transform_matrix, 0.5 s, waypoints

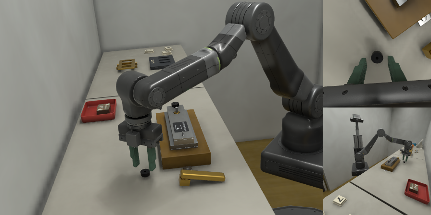R 307 595 890, 1 0 -100, -99 -15 0, 41. Base. Camera -263 1185 1394, 59 -71 -39, -79 -61 -9
matrix: 0.153 -0.988 0.005 0.307 -0.988 -0.153 -0.003 0.595 0.004 -0.005 -1.000 0.890; gripper: 0.041
base: 0.000 0.000 0.000

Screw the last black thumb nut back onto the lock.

matrix: 0.152 -0.988 0.005 0.306 -0.988 -0.152 -0.003 0.595 0.004 -0.005 -1.000 0.866
